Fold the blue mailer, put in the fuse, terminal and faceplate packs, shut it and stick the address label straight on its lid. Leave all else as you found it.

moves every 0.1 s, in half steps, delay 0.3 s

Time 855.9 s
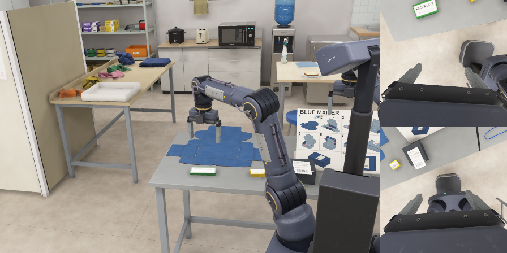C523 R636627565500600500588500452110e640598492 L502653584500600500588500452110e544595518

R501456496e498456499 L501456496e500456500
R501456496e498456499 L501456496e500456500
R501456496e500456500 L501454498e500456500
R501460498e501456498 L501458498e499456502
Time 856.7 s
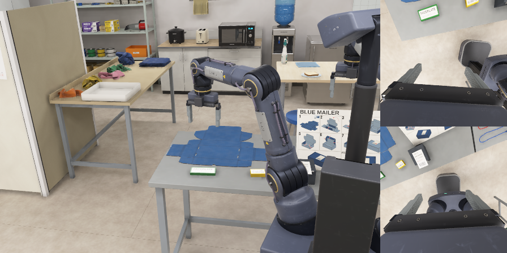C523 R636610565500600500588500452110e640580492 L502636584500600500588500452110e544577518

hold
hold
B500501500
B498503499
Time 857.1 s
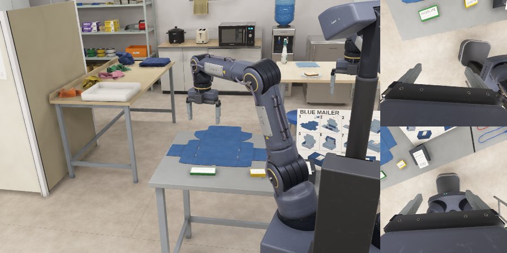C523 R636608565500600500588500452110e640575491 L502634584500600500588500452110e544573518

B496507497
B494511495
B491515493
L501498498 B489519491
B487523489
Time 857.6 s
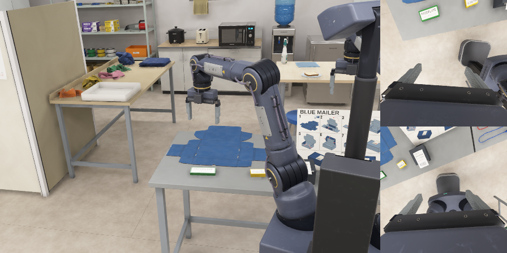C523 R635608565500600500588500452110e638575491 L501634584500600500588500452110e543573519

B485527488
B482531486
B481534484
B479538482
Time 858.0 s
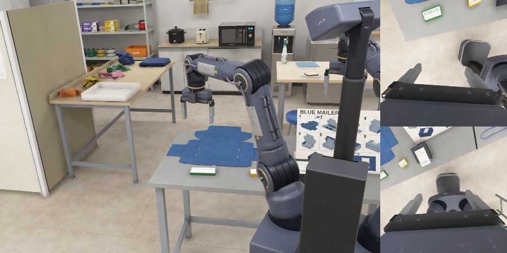C523 R628607564500600500586500450110e630575490 L495634587500600500586500450110e536573520

B476542481
B474545480
B474547479
B472551476
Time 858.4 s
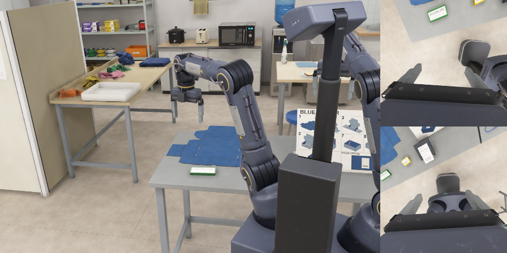C523 R617607563500600500584500446110e615575489 L484634591500600500584500446110e522573523

B470554475
B468557474
B468559474
B466561472
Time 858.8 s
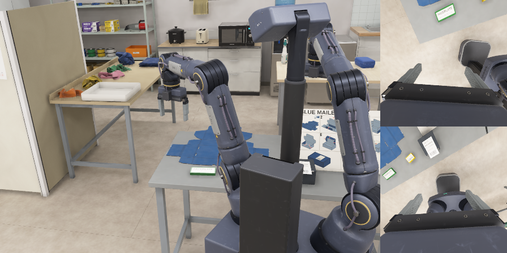C523 R600607562500600500581500441110e594575489 L469634598500600500581500441110e503573528

B465563471
B464565470
B464568470
B463567470
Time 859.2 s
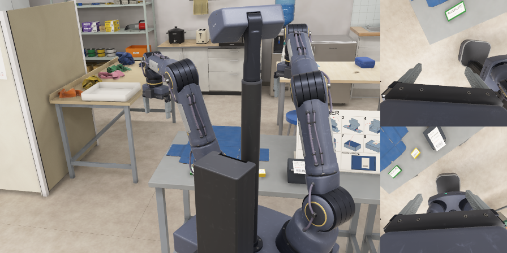C523 R579607562500600500576500435110e568575490 L452634609500600500576500435110e480573536

B462568469
B462570468
B462572467
B462570469
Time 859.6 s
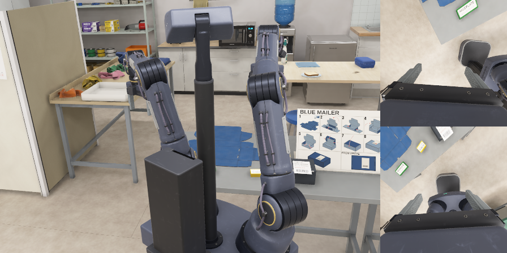C523 R555607565500600500570500429110e538575493 L433634622500600500570500429110e455573546

B461571468
B462569468
B461571467
B462569469
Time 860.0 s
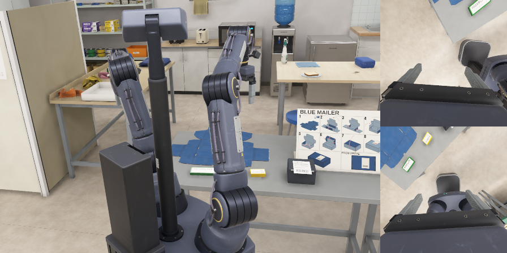C523 R534607569500600500564500423110e507575500 L416634635500600500564500423110e429573561

B463569469
B463567470
B463568469
B464565471
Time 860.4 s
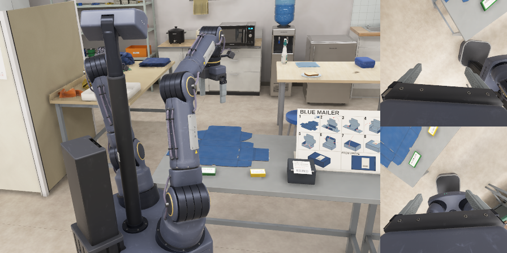C523 R510607575500600500557500418110e477575509 L399634652500600500557500418110e405573577

B465565471
B467561472
B467560472
B468557474
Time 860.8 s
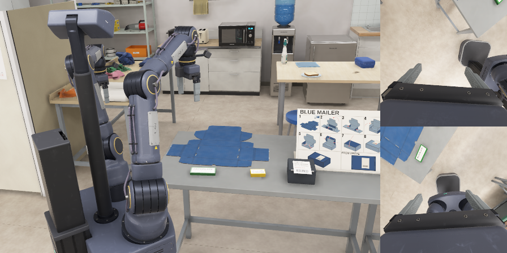C523 R485607584500600500549500413110e449575520 L382634672500600500549500413110e383573594

B470553476
B472551477
B474548478
B475545480
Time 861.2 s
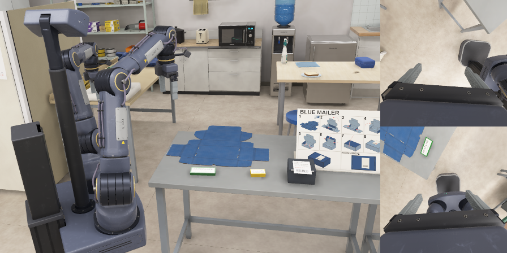C523 R466607594500600500542500409110e425575532 L369634689500600500542500409110e365573611

B477541481
B478538482
B480535484
B482531486
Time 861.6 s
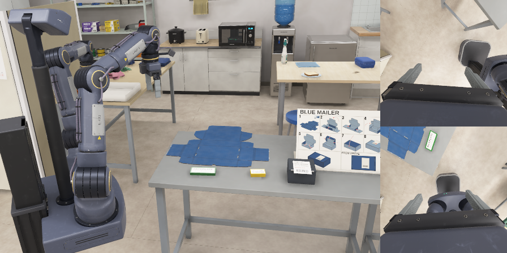C523 R451607603500600500536500407110e406575544 L361634704500600500536500407110e351573626

B485528487
B487523489
B489520491
B491516493
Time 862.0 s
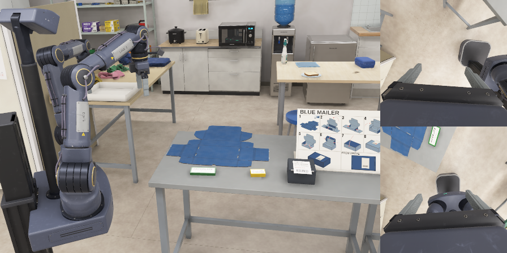C523 R440607610500600500531500405110e392575553 L355634715500600500531500405110e341573638

B493512495
B495507497
B498503498
B500503498
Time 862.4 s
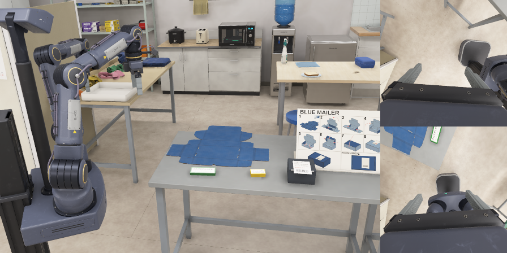C523 R434607614500600500529500404110e385575559 L352634721500600500529500404110e336573645

B501505498
B501509496
B501513494
B502519492
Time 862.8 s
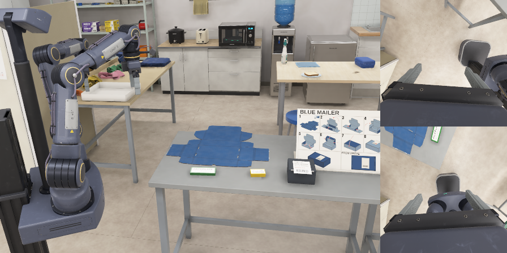C523 R432607615500600500528500404110e383575560 L351634723500600500528500404110e335573646

B502523490
B503527488
B503531486
B504534485
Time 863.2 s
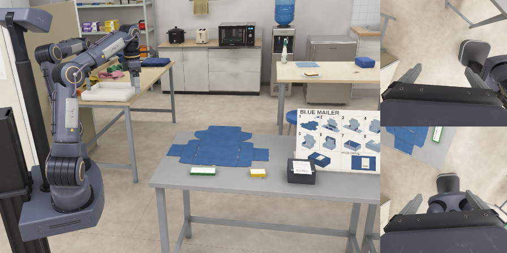C523 R432607618500600500527500404110e382575565 L352634728500600500527500404110e335573652

B504538483
B505542481
B506546479
B506550478
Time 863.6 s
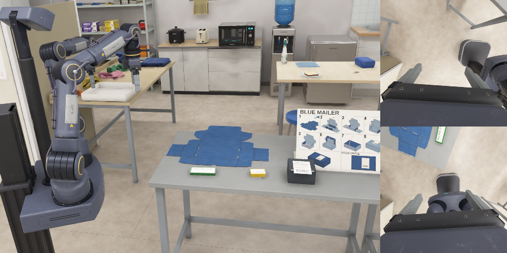C523 R432607628500600500523500403110e379575576 L356634740500600500523500403110e336573664

B506554476
B507556475
B507560474
B507562473
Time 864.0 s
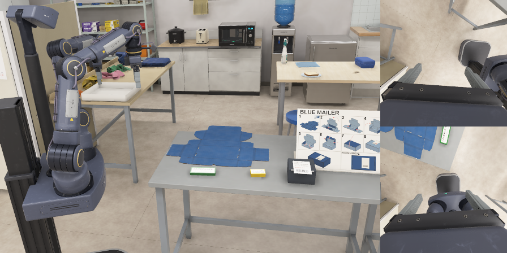C523 R432607641500600500517500402110e377575592 L363634757500600500517500402110e338573683

B508566470
B509568469
B509570469
B509573468
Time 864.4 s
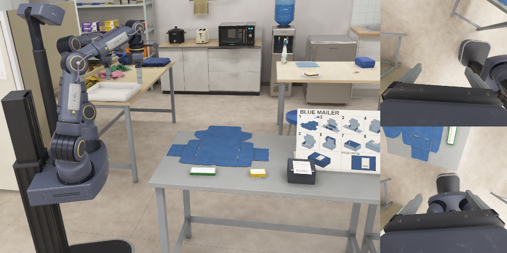C523 R433607658500600500510500401110e374575614 L372634779500600500510500401110e343573707

B510574467
B510576466
B510577465
B510577465
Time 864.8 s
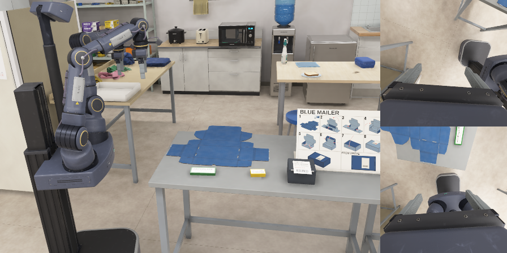C523 R436607679500600500501500400110e373575639 L387634805500600500501500400110e350573736

B510579465
B510581465
B511581464
B511581463
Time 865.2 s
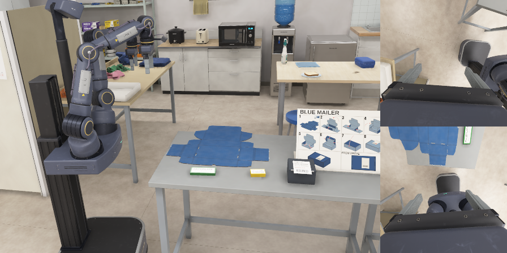C523 R441607701500600500491500400110e375575668 L404634831500600500491500400110e362573765

B510579465
B510580465
B511581464
B511580464
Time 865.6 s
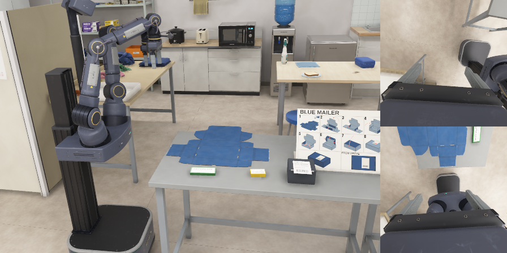C523 R449607724500600500481500402110e380575697 L426634857500600500481500402110e377573796

B510578465
B510577465
B510576466
B509574467
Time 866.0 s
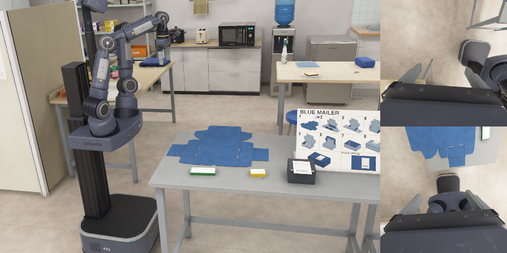C523 R459607745500600500472500404110e388575725 L450634880500600500472500404110e394573824

B509571469
B509569469
B508565471
B508565471
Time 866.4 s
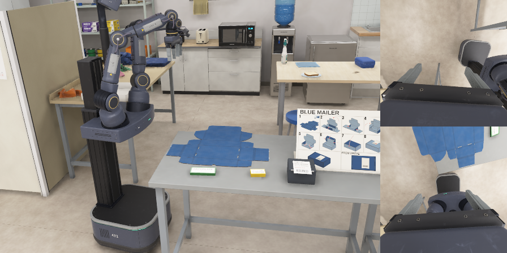C523 R471607764500600500462500407110e398575752 L474634900500600500462500407110e414573849

B507561473
B507559473
B507556475
B507552477
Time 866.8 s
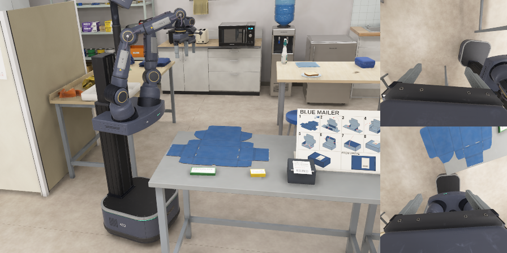C523 R482607780500600500455500411110e409575774 L497634915500600500455500411110e433573870

B506550478
B505546479
B504541482
B504538483
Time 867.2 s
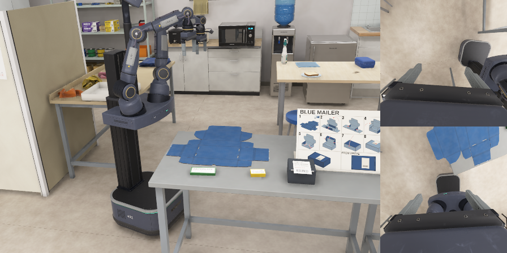C523 R493607793500600500448500414110e419575792 L518634926500600500448500414110e450573886

B504533485
B504530487
B503525489
B502521491
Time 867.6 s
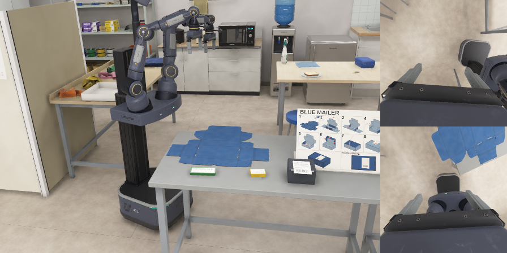C523 R502607802500600500444500417110e428575805 L534634934500600500444500417110e464573897

B501516493
B501512494
B501508496
hold
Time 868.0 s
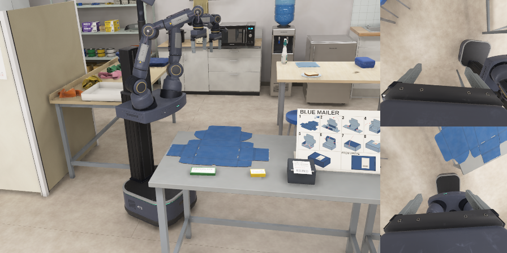C523 R508607807500600500441500419110e434575813 L543634937500600500441500419110e473573904

B502504496
B506508488
B511515477
B516522467
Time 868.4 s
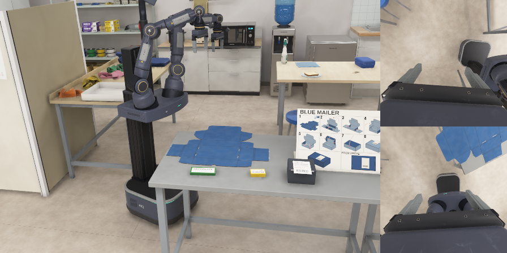C523 R510607809500600500440500420110e436575816 L548634939500600500440500420110e476573906

B521529457
B526534448
B530539441
B535544433
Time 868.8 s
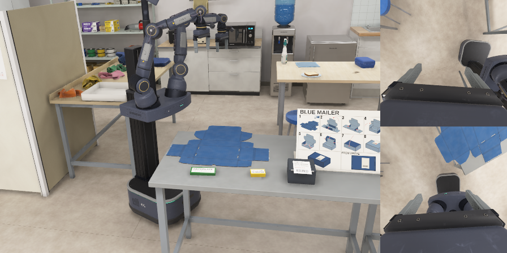C523 R513607806500600500436500423110e440575817 L558634934500600500436500423110e486573905

B537547428
B541551421
B543553417
B544554417
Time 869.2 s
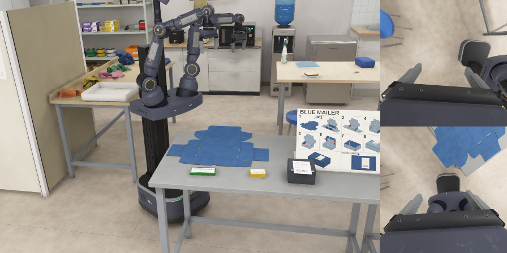C523 R524607798500600500424500435110e453575820 L589634917500600500424500435110e512573899

B545555414
B545556412
B545555414
B544555416
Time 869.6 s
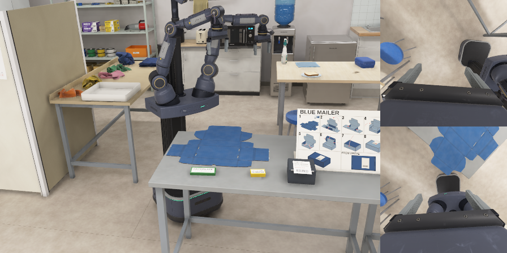C523 R535607783500600500411500454110e472575820 L626634883500600500411500454110e547573884

B541551422
B539549424
B535544431
B531541438
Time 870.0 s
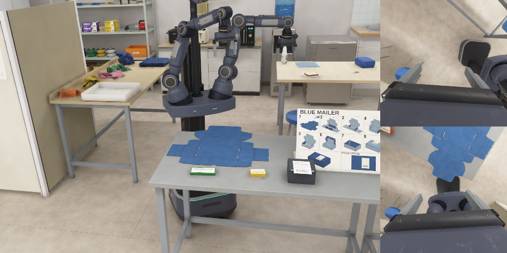C523 R544608764500600500403500477110e491575816 L656634840500600500403500476110e579573860

B528537444
B523531453
B519524463
B513518473
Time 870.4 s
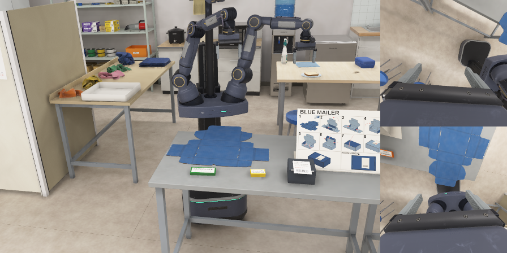C523 R546607749500600500400500494110e505575809 L670634804500600500400500494110e601573835

B508511484
B503505492
hold
hold
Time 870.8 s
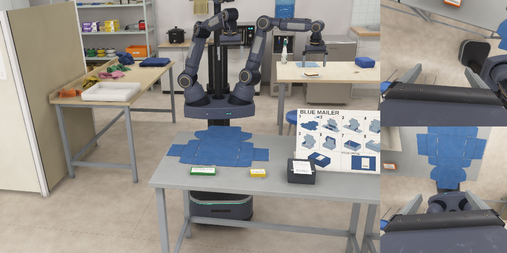C523 R547607739500600500400500507110e513575804 L677634777500600500400500507110e610573819

hold
hold
hold
hold
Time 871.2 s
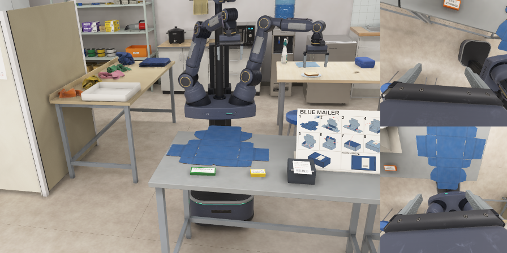C523 R546607738500600500400500509110e513575804 L677634774500600500400500509110e611573817

hold
hold
R497494503498500499500
R496488507497500497500
R495478511493498496500
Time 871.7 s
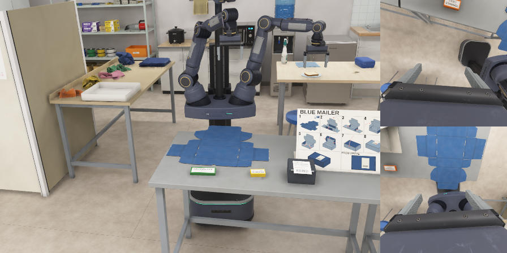C523 R547607737500600500400500509110e514575803 L677634773500600500400500509110e612573817

R494472515489498495500e490492526
R492464519488498492500e488490534
R489458522486498490500e482488539
R485450523483498487500e475488543
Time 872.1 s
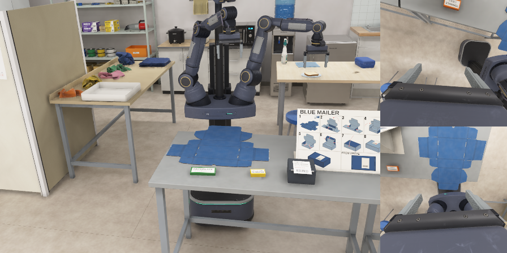C523 R546605738502600497400502508110e512574805 L677634773500600500400500509110e612573817

R480444525481498486500e467488547
R477442529482498484500e463490547
R472440529481496480500e456490550
R466438530480496477500e445492550
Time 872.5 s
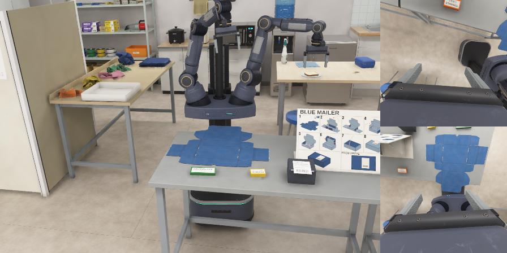C523 R544596742510598486401511506110e508572813 L677634773500600500400500509110e612573817

R458438527483494474500e438492546
R454444522485494473500e434496539
R449450516486494471500e427500535
R447456511488494469500e421504527
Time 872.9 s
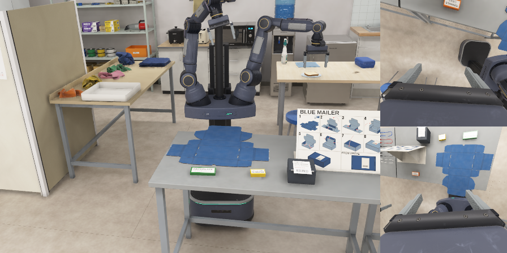C523 R538583748524593473403526501110e499570823 L677634774500600500400500509110e612573817

R444464504491494468500e418506515
R446476492495492467500e417510505
R451490483497492468500
R455502470501492467500e419516478
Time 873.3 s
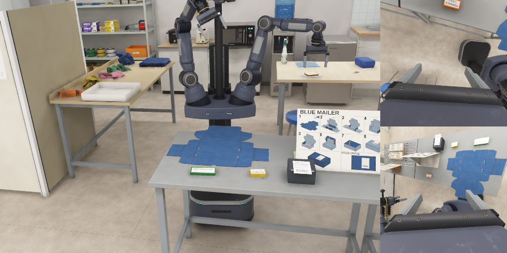C523 R530574751542584467410543495110e484570830 L677634774500600500400500509110e612573816

R460506453501494469500e423518463
R462506426498500470500e431520450
R466512404495508475500
R457540377497514482500e449522426
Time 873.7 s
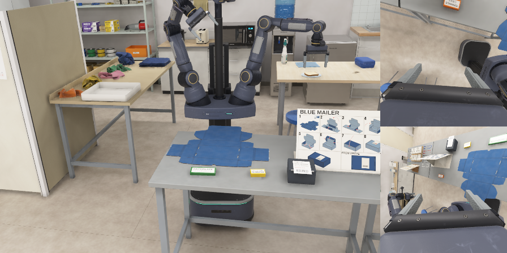C523 R519572746565570469425565489110e467572829 L677634774500600500400500509110e612573816

R431590348505524491500e455528413
R410644340516528503500e463530406
R407680351521528513500e474532405
R415698370521526519500e484534406
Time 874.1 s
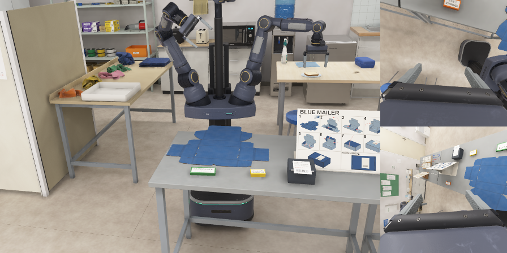C523 R511578724572559464435576492110e454577817 L677634774500600500400500509110e612573816

R428710393522522525500e496538407
R438710415521516529500e506538410
R445708438521512533500e513538414
R449700455519508535500e520536418
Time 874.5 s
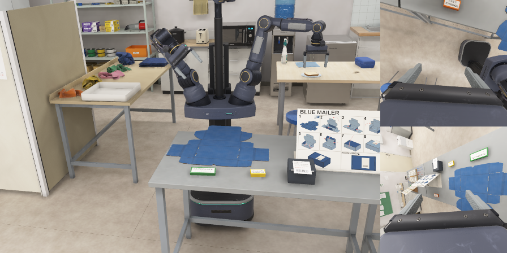C523 R494615694560570461429569515110e448583796 L677634773500600500400500509110e612573817

R454684474516504536500e526536426
R456668487516500538500e531536432
R459652496514496536500e533534439
R462632503513494533500e533532445
